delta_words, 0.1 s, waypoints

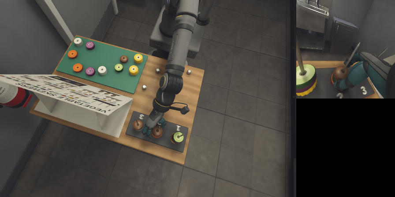R 44 622 87, 22 92 -32, -82 0 -57, 56, tips 12 5 105, 18 74 105, 3 73 105. Base. Camera 690, 1 94 34, 100 -1 0

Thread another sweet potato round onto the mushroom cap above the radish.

R right 1 up 25 away 10 tipaway 0 open 1t500500500i500501500m500500500 B500500500
